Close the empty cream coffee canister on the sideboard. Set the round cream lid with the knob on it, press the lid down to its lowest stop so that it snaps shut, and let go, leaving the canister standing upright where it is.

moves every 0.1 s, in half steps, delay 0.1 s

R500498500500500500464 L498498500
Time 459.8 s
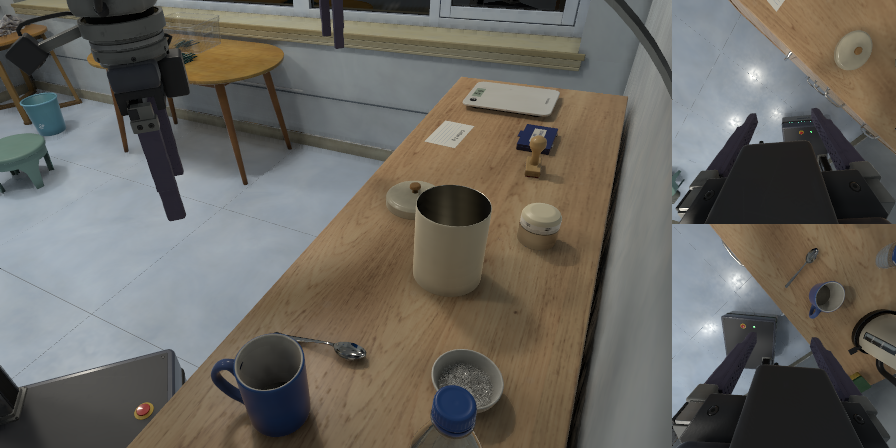C537 R454568360500600500527500404080e429505360 L496568492500600500527500404080e472505485

R508498510
R522498528
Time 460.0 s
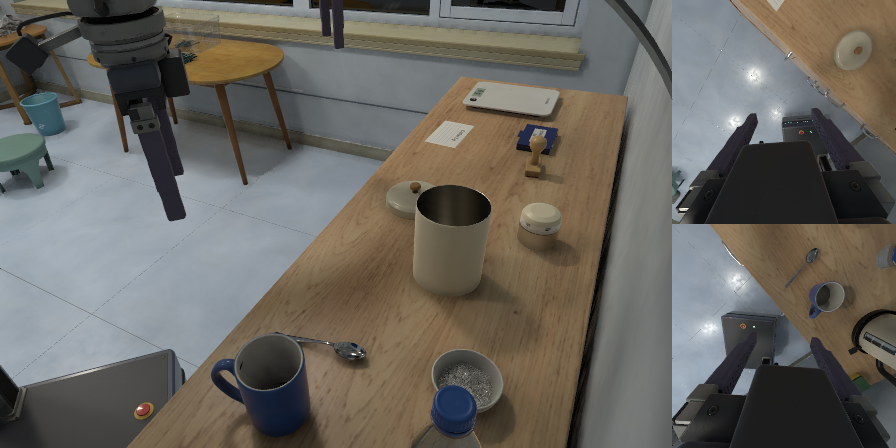C537 R454568360500600500527500404080e429505360 L496568492500600500527500404080e472505485

R541498546 L500498500
R556498562
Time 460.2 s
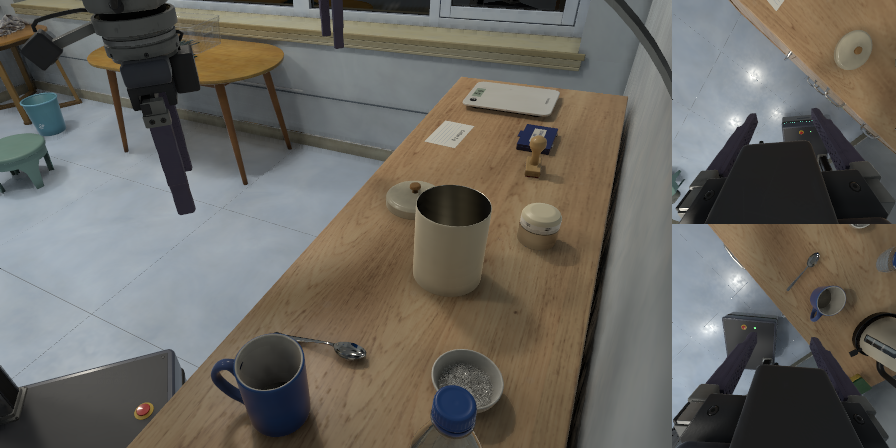C537 R457568364500600500527500404074e431505362 L496568492500600500527500404080e472505485

R567498573
R573498582
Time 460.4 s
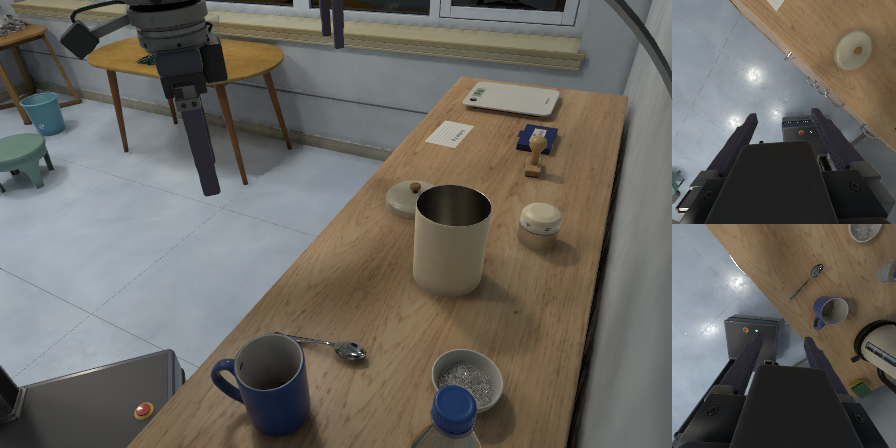C537 R463568370500600500527500404056e436505367 L496568492500600500527500404080e472505485

R577498585
R577498585
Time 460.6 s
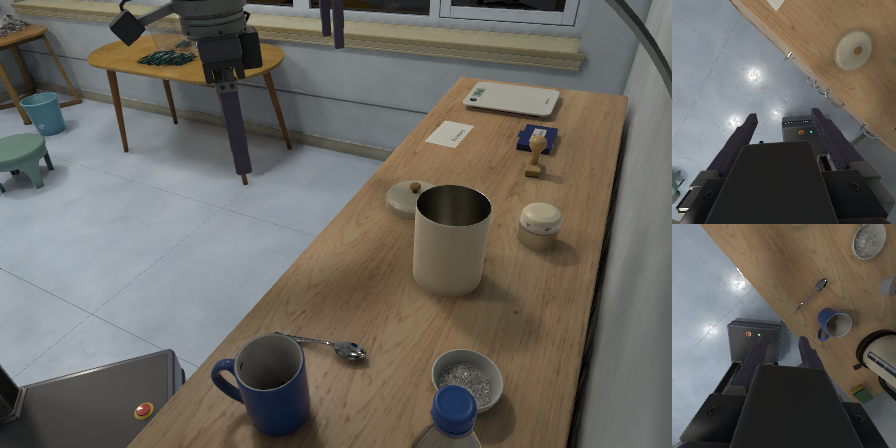C537 R471568379500600499527500404044e444505374 L496568492500600500527500404080e472505485

R577498585
R575498585
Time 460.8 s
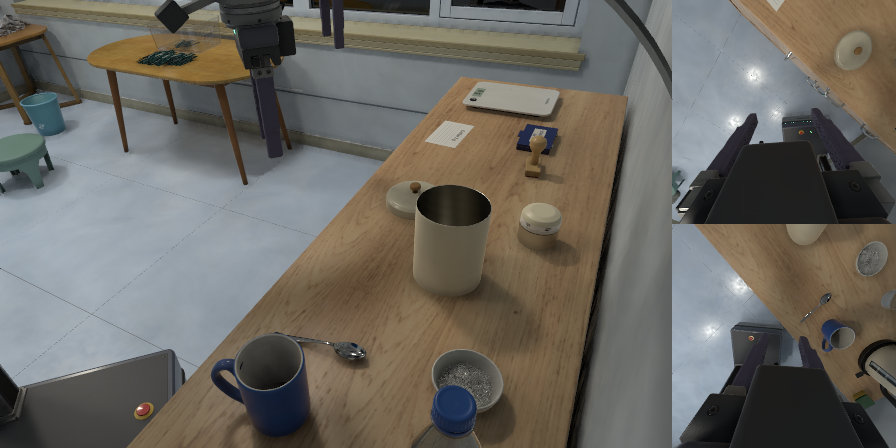C537 R479568387500600499527500404044e453505381 L496568492500600500527500404080e472505485

R575498585
R575498583
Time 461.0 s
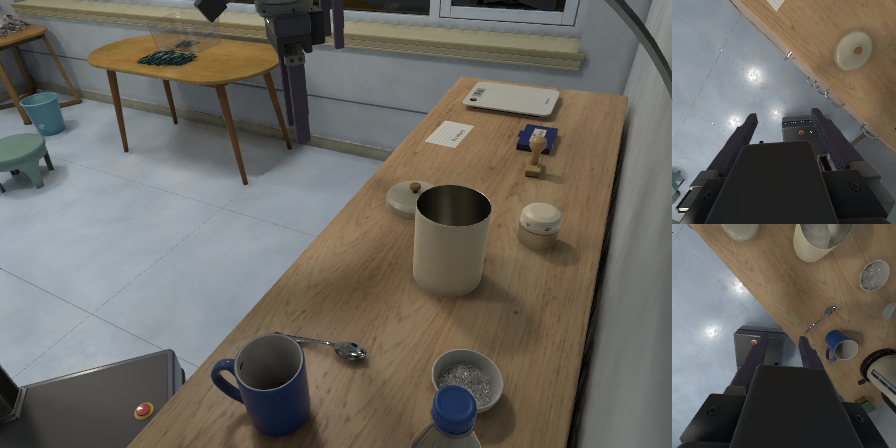C537 R487568396500600499527500404044e461505388 L496568492500600500527500404080e472505485

R577498583
R577498585
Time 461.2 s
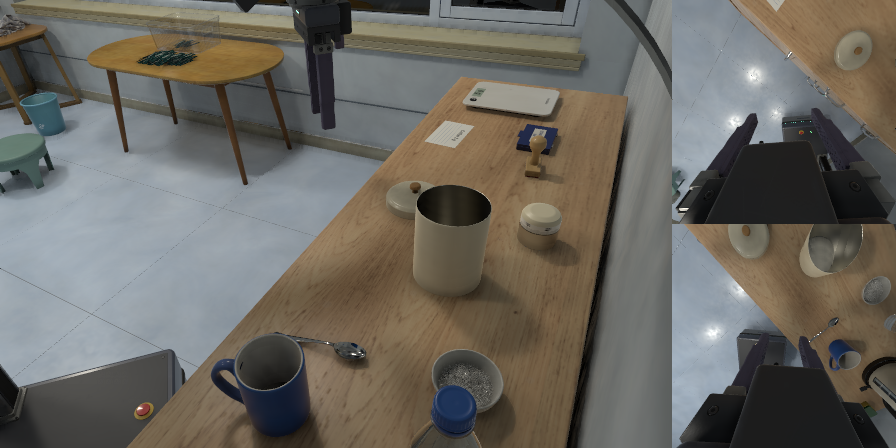C537 R495568405500600499527500404044e469505396 L496568492500600500527500404080e472505485

R577498585
R575498585
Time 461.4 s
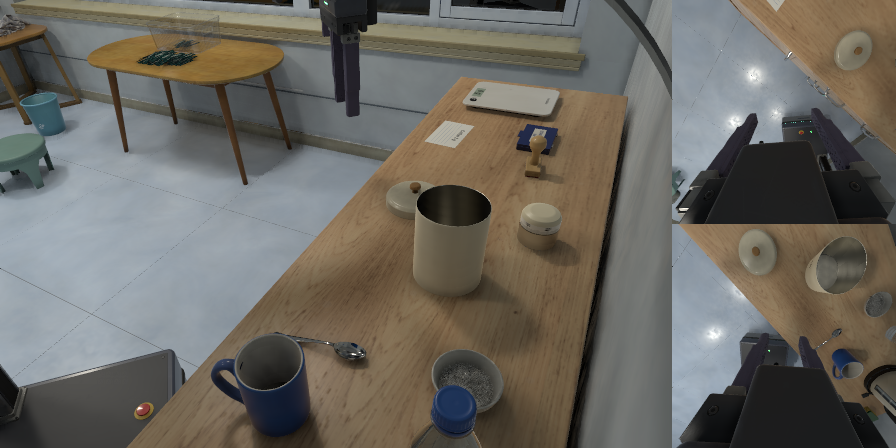C537 R503568413500600500527500404044e477505404 L496568492500600500527500404080e472505485

R575498583
R575498585
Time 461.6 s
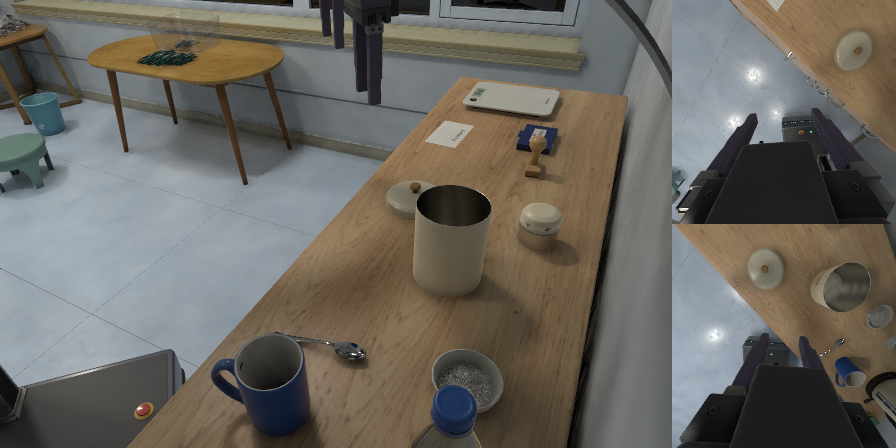C537 R511568422500600500527500404044e486505412 L496568492500600500527500404080e472505485

R572498580
R565498574
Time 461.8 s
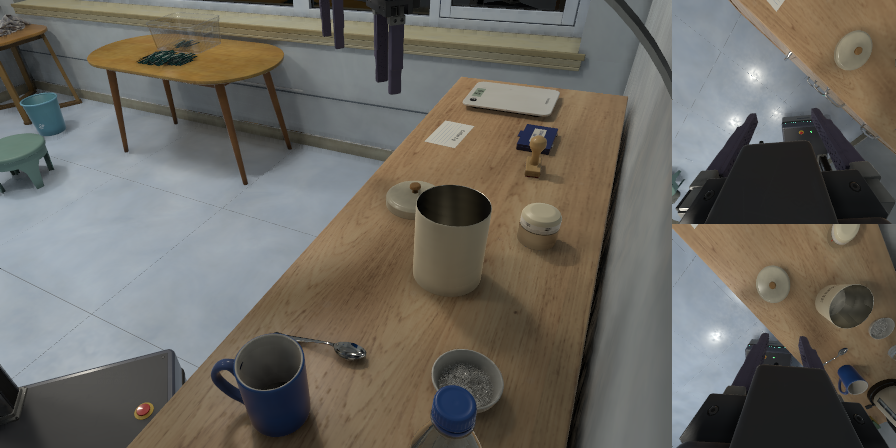C537 R519568431500600500527500404044e494505419 L496568492500600500527500404080e472505485

R554496560
R542496549
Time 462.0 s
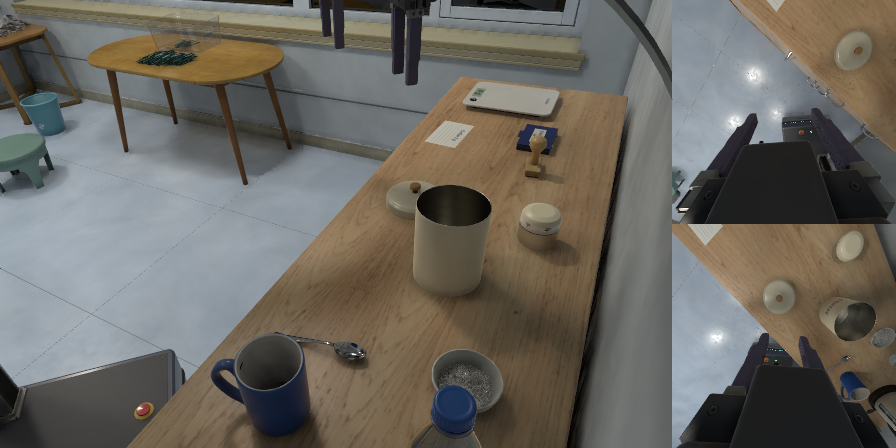C537 R526568438500600500527500404044e501505427 L496568492500600500527500404080e472505485

R526496531
R511496513
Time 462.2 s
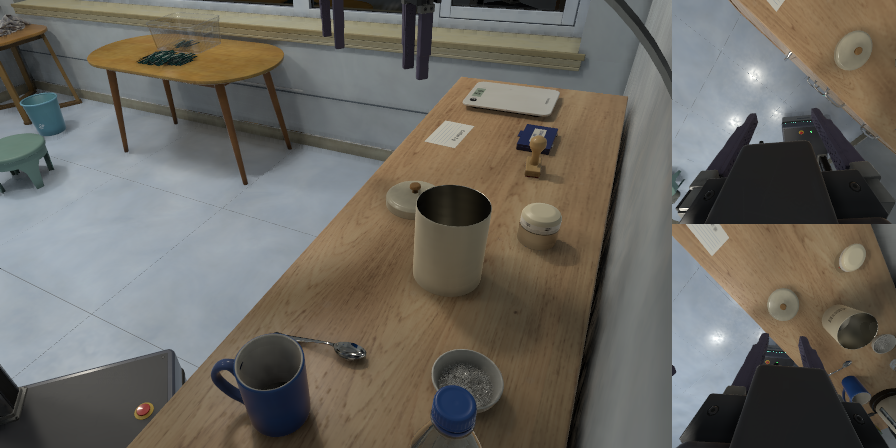C537 R530568443500600500527500404044e506505432 L496568492500600500527500404080e472505485

hold
hold
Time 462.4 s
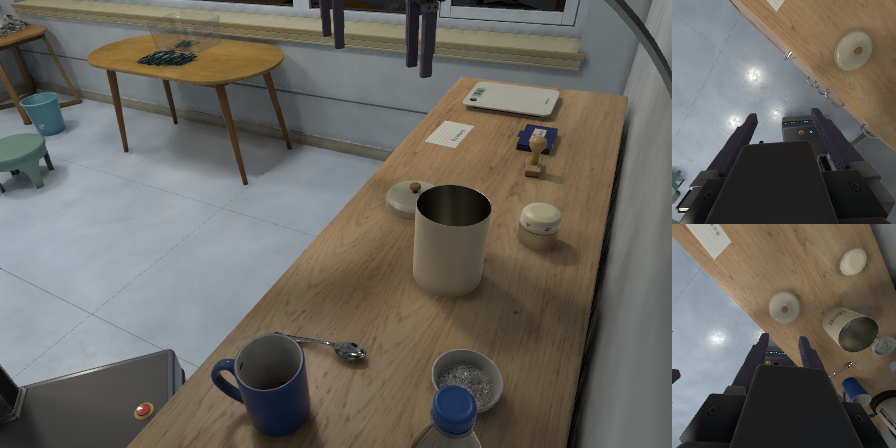C537 R531568443500600500527500404044e508505433 L496568492500600500527500404080e472505485

L498498500
R498504500e500506500 L498504500e500506500
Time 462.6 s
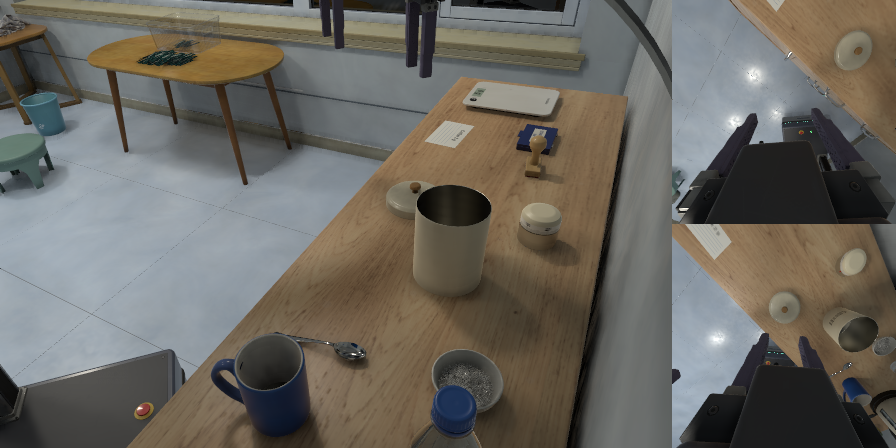C537 R531568443500600500527500404044e508505433 L496568492500600500527500404080e472505485

R498514500e500518500 L498514500e500518500
R498528500e500530500 L498528500e500530500
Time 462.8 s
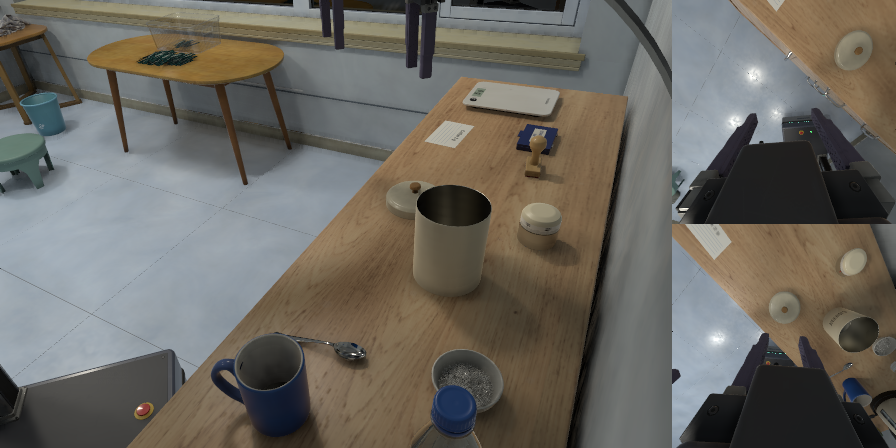C537 R531569443500600500527500404044e508505433 L496569492500600500527500404080e472505485

R498538498e500540500 L498538500e500540500
R498548498e500546500 L498548500e500546500
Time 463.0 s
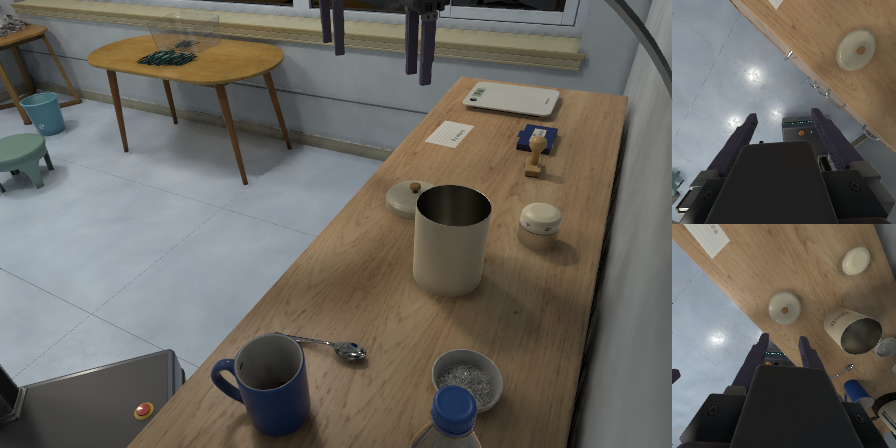C537 R531572443500600500527500404044e508508433 L496572492500600500527500404080e472508485

R498556500e500548500 L498556500e500548500
R498556500e500548500 L498556498e500548500
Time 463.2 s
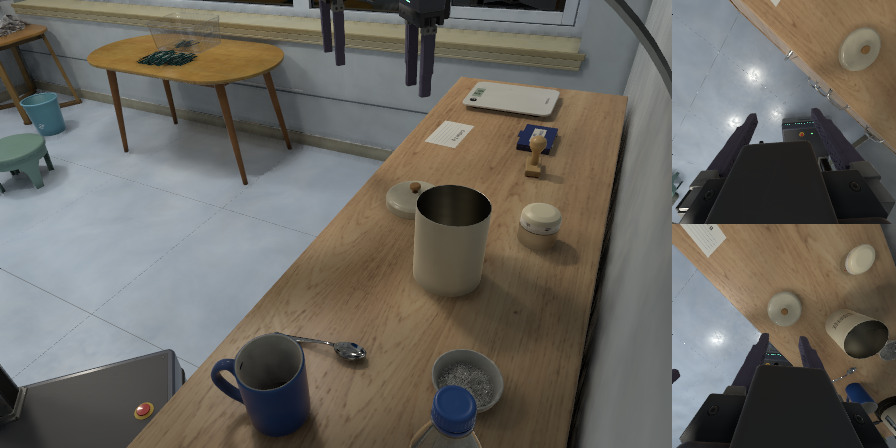C537 R531577443500600500527500404044e508513433 L496577492500600500527500404080e472513485

R498558500e500546500 L498558498e500546500
R498556500e500546500 L498556500e500546500
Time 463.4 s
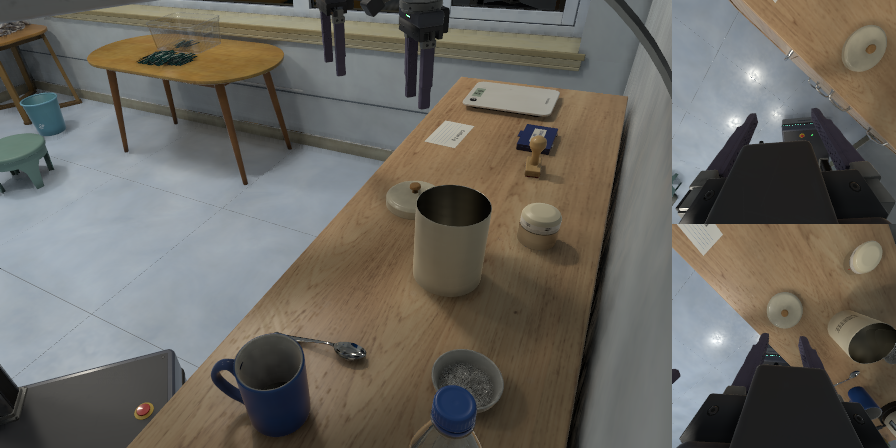C537 R531582443500600500527500404044e508518433 L496582492500600500527500404080e472518485

R498558500e500546500 L498558500e500546500
R498558500e500546500 L498558500e500546500
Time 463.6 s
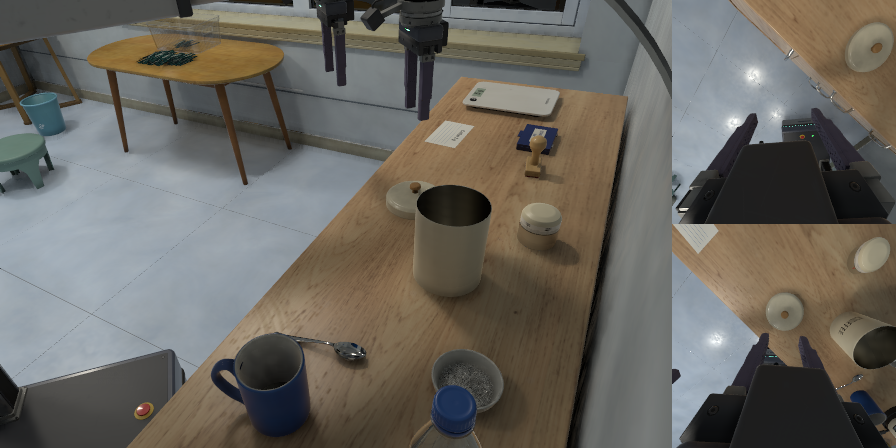C537 R531587443500600500527500404044e508523433 L496587492500600500527500404080e472523485

R498556500e500546500 L498558500e500546500
R498558498e500546500 L498558500e500546500
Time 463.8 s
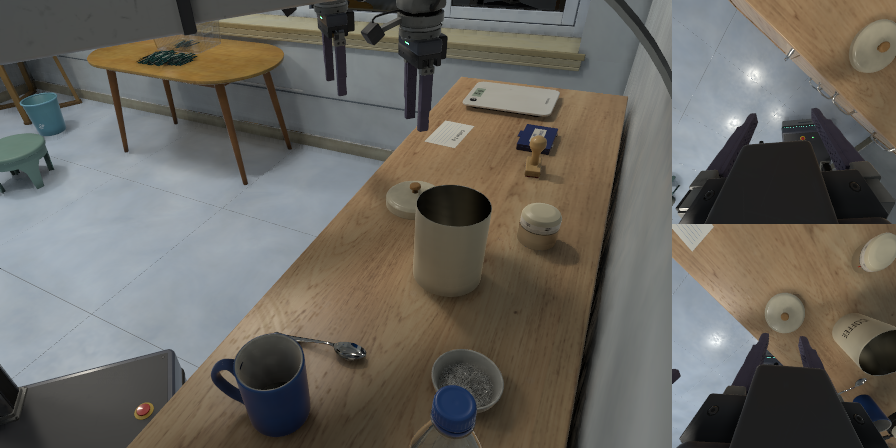C537 R531592443500600500527500404044e508528433 L496592492500600500527500404080e472528485

R498556498e500546500 L498556500e500546500
R498558500e500546500 L498558498e500546500
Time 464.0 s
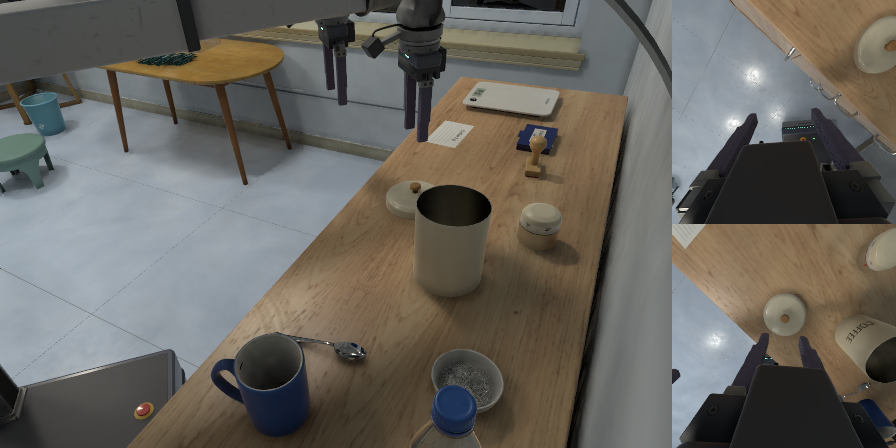C537 R531597443500600500527500404044e508533433 L496597492500600500527500404080e472533485

R498556500e500548500 L498558498e500548500
R498556500e500546500 L498556500e500546500
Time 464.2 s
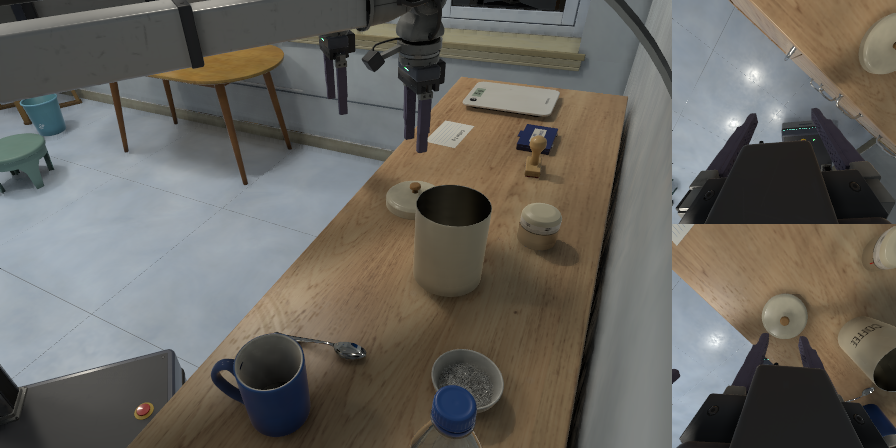C537 R531602443500600500527500404044e508538433 L496602492500600500527500404080e472538485

R498556500e500546500 L498556500e500546500
R498556500e500548500 L498556500e500548500
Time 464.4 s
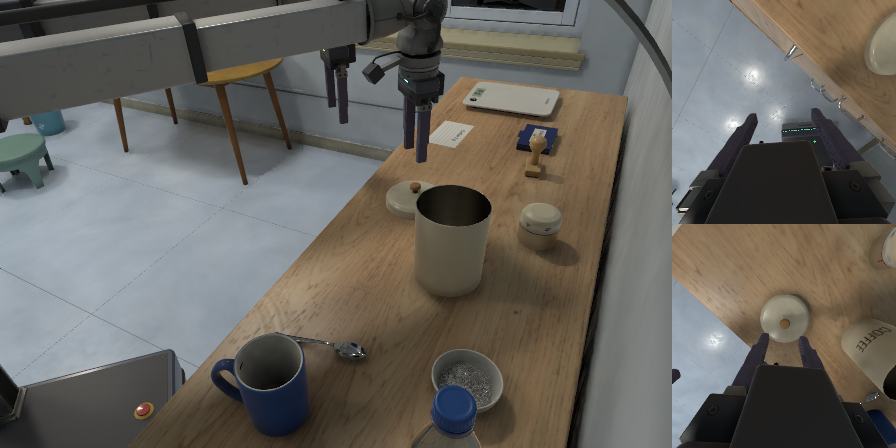C537 R531607443500600500527500404044e508543433 L496607492500600500527500404080e472543485

R498550500e500546500 L498550500e500546500
R498538500e500542500 L498538500e500542500
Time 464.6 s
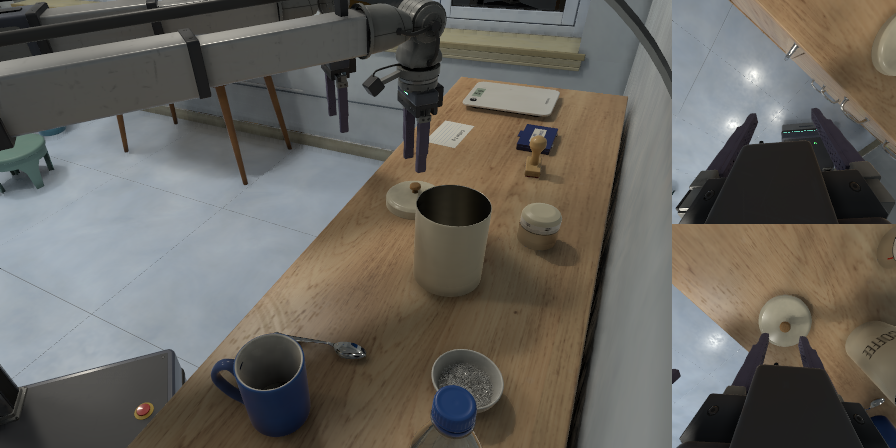C537 R531612443500600500527500404044e508548433 L496612492500600500527500404080e472548485

R498522500e500526500 L498524500e500526500
R498506498
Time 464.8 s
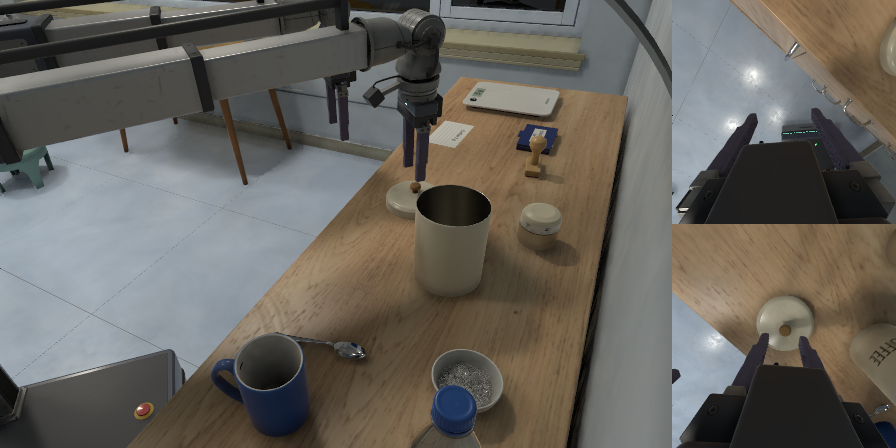C537 R531616443500600500527500404044e508553433 L496616492500600500527500404080e472553485

hold
hold
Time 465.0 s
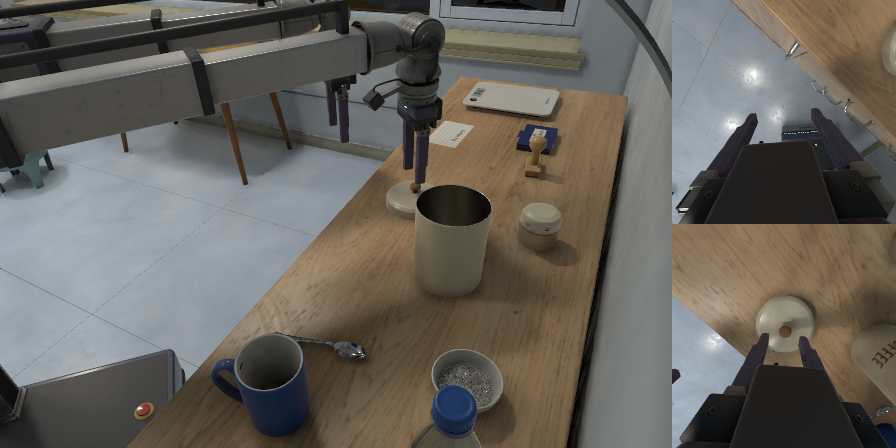C537 R531617443500600500527500404044e508554433 L496617492500600500527500404080e472554485

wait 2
R498504500e500508500 L498504500e500508500
R498518500e500522500 L498518500e500522500
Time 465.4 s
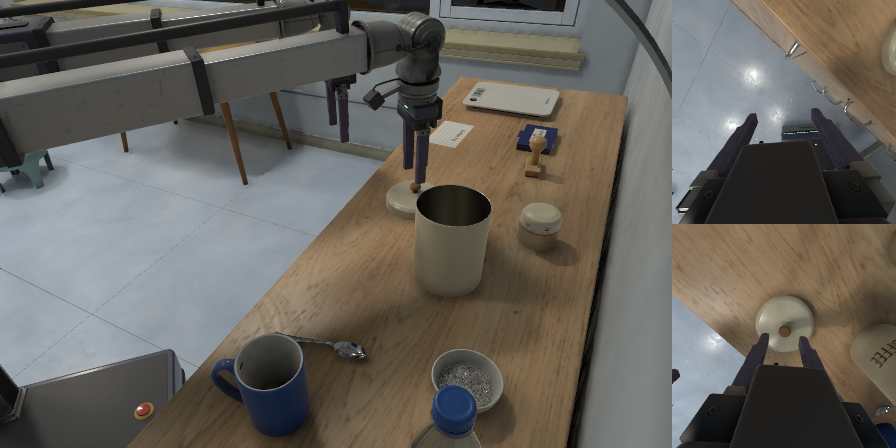C537 R531617443500600500527500404044e508554433 L496617492500600500527500404080e472554485

R498534500e500536500 L500534500e500536500
R500538500e500540500 L500538500e500540500
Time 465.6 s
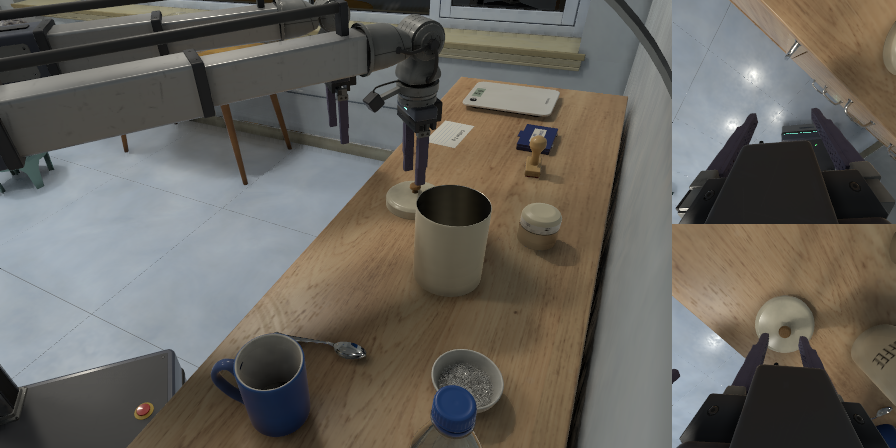C537 R531618443500600500527500404044e508555433 L496618492500600500527500404080e472555485

R500530500e500532500 L498530498e500532500
R498512500
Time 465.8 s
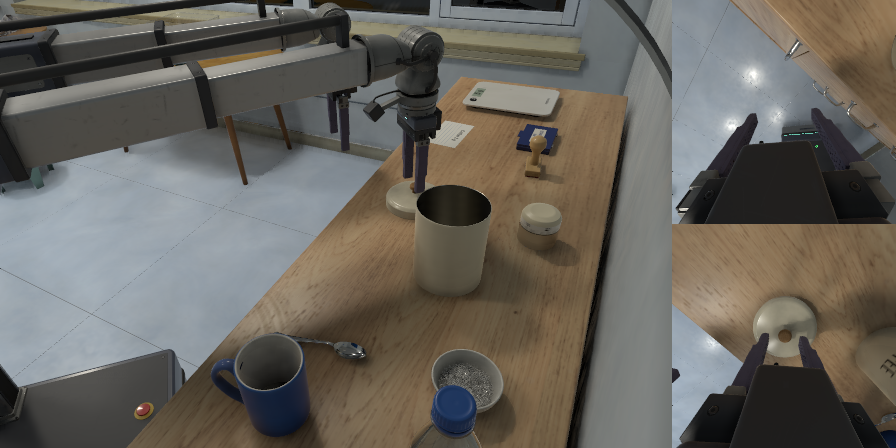C537 R531623443500600500527500404044e508560433 L496623492500600500527500404080e472560485

hold
hold
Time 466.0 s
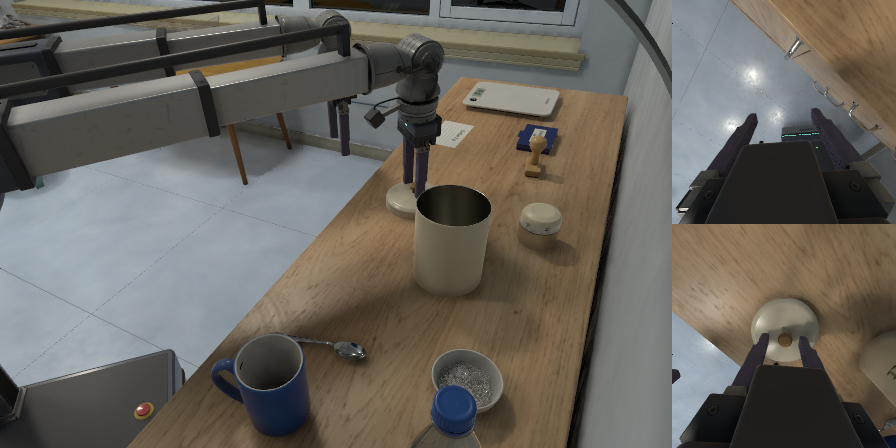C537 R531625443500600500527500404044e508562433 L496625492500600500527500404080e472562485

hold
R500498500500500500460
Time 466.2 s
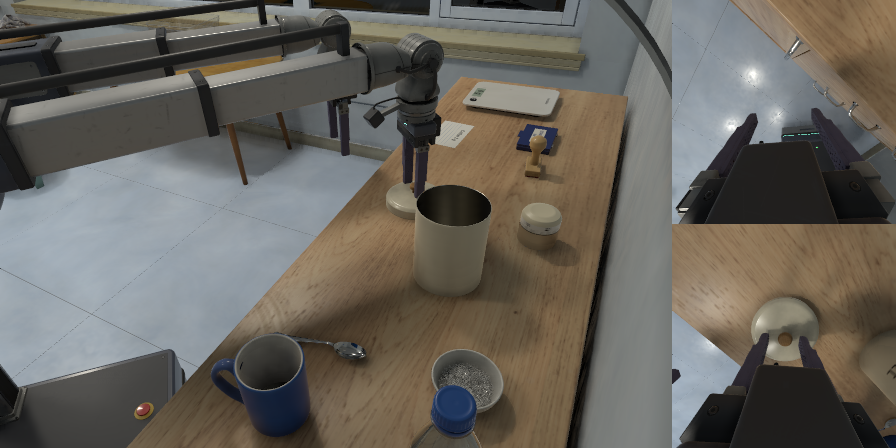C537 R531624443500600500527500404044e508562433 L496624492500600500527500404080e472562485

R502498498500500500460
R505498497500500500460
hold
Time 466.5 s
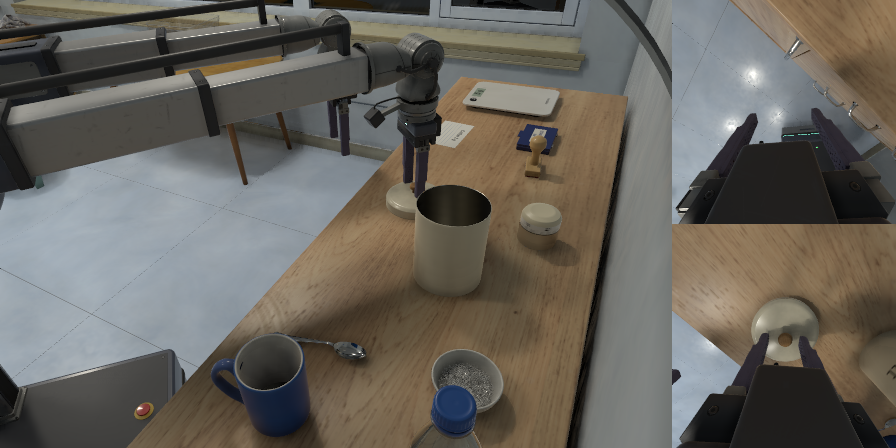C537 R531624443500600500527500404044e508562433 L496624492500600500527500404080e472562485

R500498498500500500465
hold
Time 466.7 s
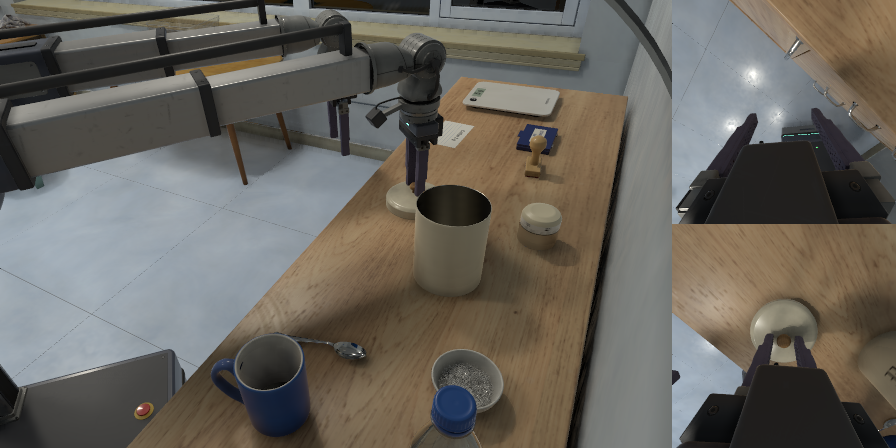C537 R532625443500600500527500404026e508562433 L496624492500600500527500404080e472562485

R498498500
hold
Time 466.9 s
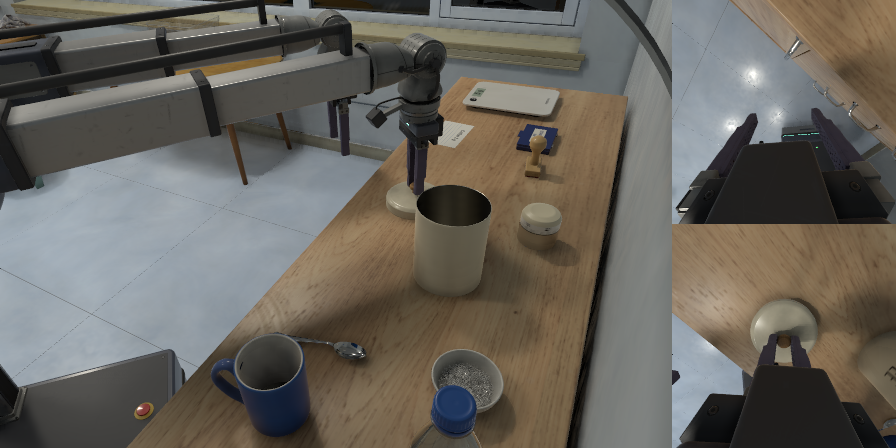C537 R532624443500600500527500404019e509562433 L496624492500600500527500404080e472562485

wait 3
R498494500 L498494500
R498486500e498488500 L498486500e500488500
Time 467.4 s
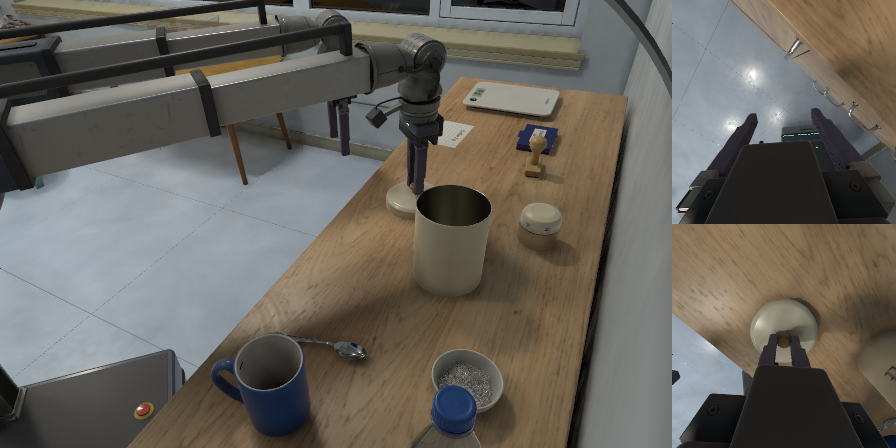C537 R532624443500600500527500404019e508562433 L496624492500600500527500404080e472562485

R498472500e500474500 L500472500e500474500
R498456500e500462500 L498456500e500462500
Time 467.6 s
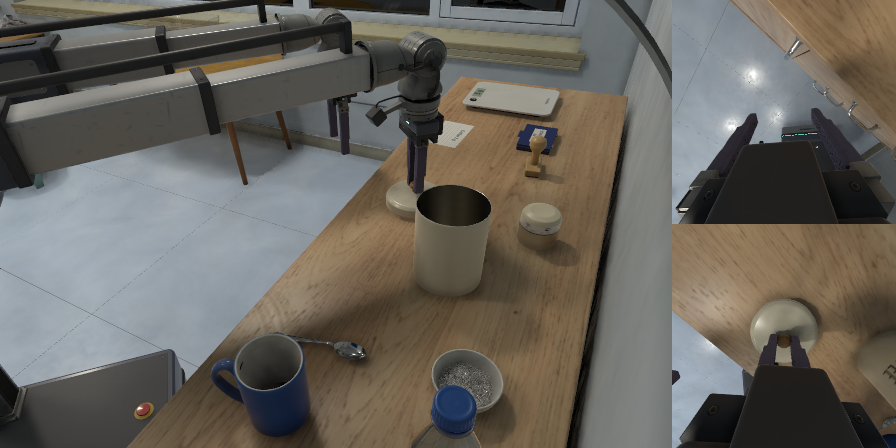C537 R532623443500600500527500404019e508561433 L496623492500600500527500404080e472561485

R498444500e500454500 L498444500e500454500
R498434500e500452500 L498434500e500452500
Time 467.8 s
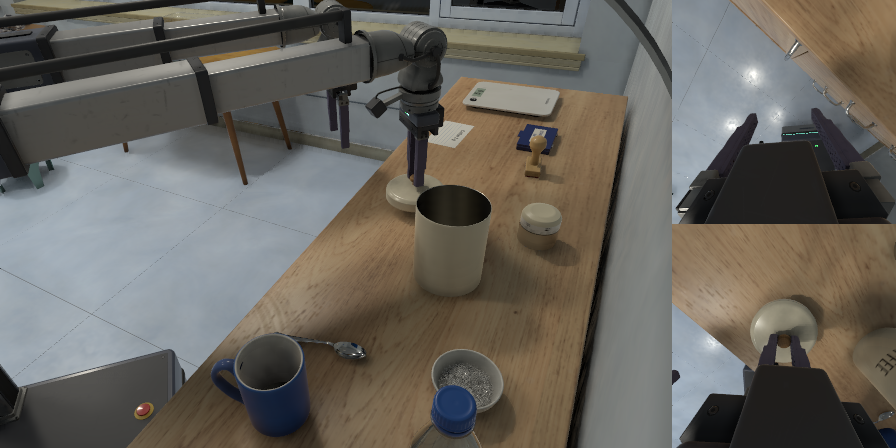C537 R532619443500600500527500404019e508557433 L496619492500600500527500404080e472557485

R498434500e500452500 L498434500e500452500
R498436500e500452500 L498438500e500452500
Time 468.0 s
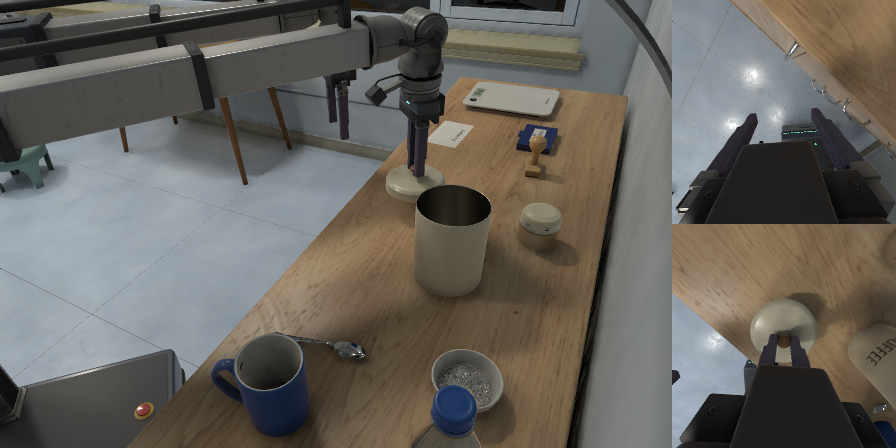C537 R532614443500600500527500404019e508552433 L496614492500600500527500404080e472552485

R498436500e500452500 L498436500e500452500
R498434500e500454500 L498434500e500454500
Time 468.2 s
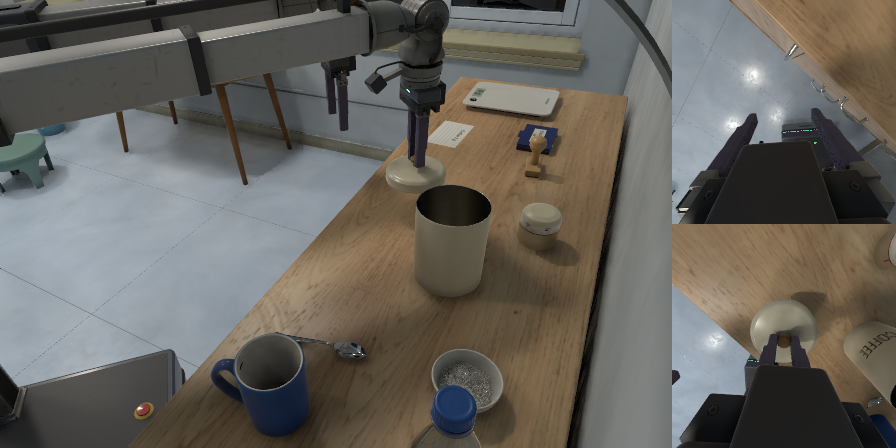C537 R532609443500600500527500404019e508547433 L496609492500600500527500404080e472547485

R498436498e500452500 L498438500e500452500
R498438498e500454500 L498438500e500454500
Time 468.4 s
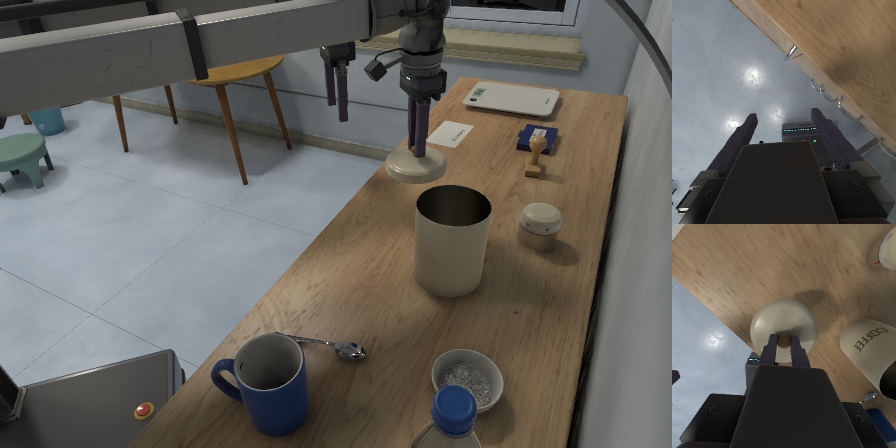C537 R532604443500600500527500404019e508542433 L496604492500600500527500404080e472542485

R498436498e500454500 L498438500e500454500
R498436500e500454500 L498436498e500454500
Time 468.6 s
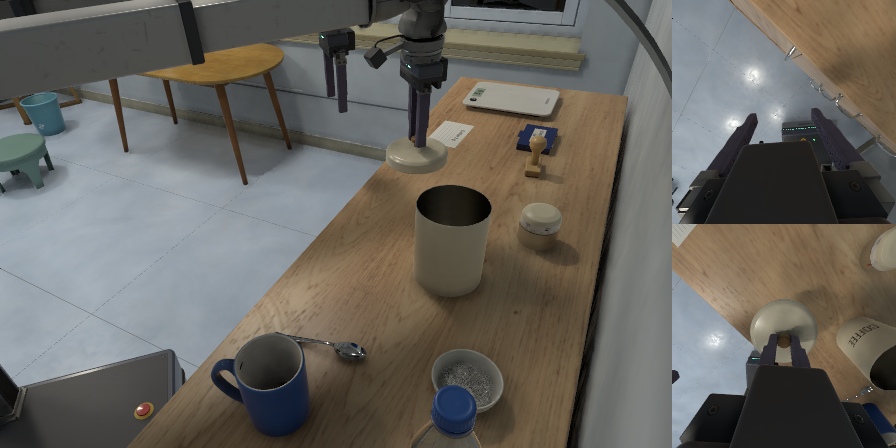C537 R532599443500600500527500404019e508537433 L496599492500600500527500404080e472537485

R498438500e500452500 L498438498e500452500
R498444500e500454500 L498446500e500454500
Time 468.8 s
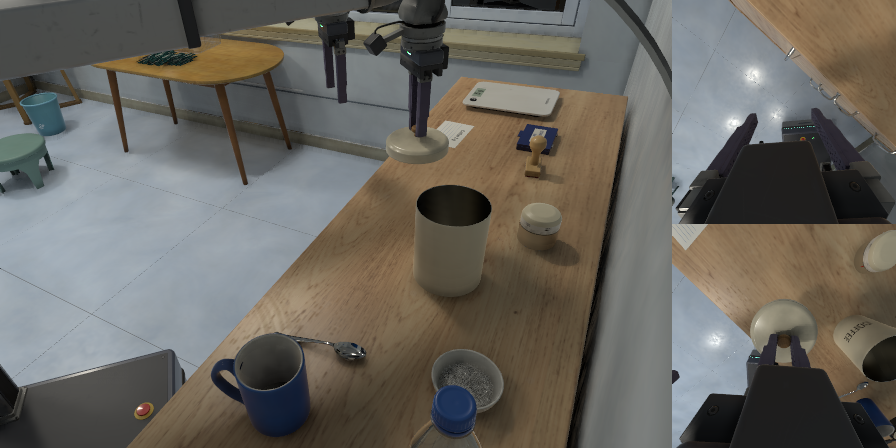C537 R532594443500600500527500404019e508532433 L496594492500600500527500404080e472532485

R498458500e500462500 L498458500e500462500
R498476500e500480500 L498476500e500480500
